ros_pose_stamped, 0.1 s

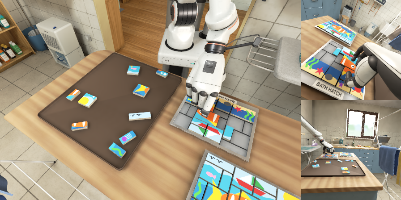R 555 151 41, 5 18 -98, 96 -29 0, 30, tips 23 31 157, 23 103 159, 9 62 105, -14 57 94, -30 56 85. Base. Camera 951 10 526, -61 -13 -78, -20 98 0
pose: {position: {x: 0.5548, y: 0.1507, z: 0.0406}, orientation: {x: -0.799, y: -0.593, z: -0.074, w: 0.057}}
gripper: {position: 0.0304}
thumb: {thumb_x: 0.0230, thumb_y: 0.0309, thumb_z: 0.1573}
index: {index_x: 0.0229, index_y: 0.1029, index_z: 0.1588}
middle: {middle_x: 0.0091, middle_y: 0.0623, middle_z: 0.1054}
ring: {ring_x: -0.0137, ring_y: 0.0566, ring_z: 0.0938}
little: {little_x: -0.0303, little_y: 0.0556, little_z: 0.0846}
base: {forward: 0.0000, left: 0.0000, turn_left: 0.000}

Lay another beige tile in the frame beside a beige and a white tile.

pose: {position: {x: 0.5599, y: 0.1000, z: 0.0420}, orientation: {x: -0.801, y: -0.592, z: -0.073, w: 0.053}}
thumb: {thumb_x: 0.0231, thumb_y: 0.0310, thumb_z: 0.1573}
index: {index_x: 0.0228, index_y: 0.1030, index_z: 0.1589}
middle: {middle_x: 0.0091, middle_y: 0.0623, middle_z: 0.1056}
ring: {ring_x: -0.0137, ring_y: 0.0567, ring_z: 0.0939}
little: {little_x: -0.0298, little_y: 0.0557, little_z: 0.0838}
